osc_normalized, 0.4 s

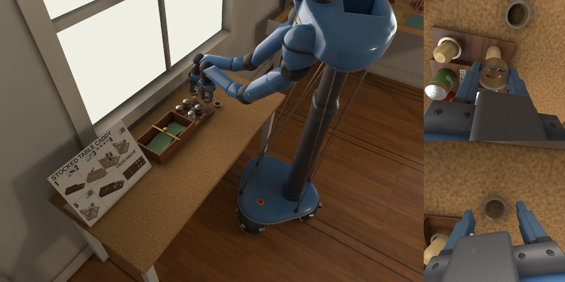R 645 -263 817, 17 -1 -98, -8 -100 0, 69. L 521 -113 866, 0 0 -100, -94 34 0, 45. Base. Camera 164 1269 2050, 15 -66 -74, -97 -24 1

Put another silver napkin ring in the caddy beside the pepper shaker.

[0.001, 0.000, -0.014, 0.000, 0.000, 0.000, -0.46, 0.007, -0.003, -0.009, -0.009, -0.003, -0.002, 0.26, 0.000, 0.000, 0.000]
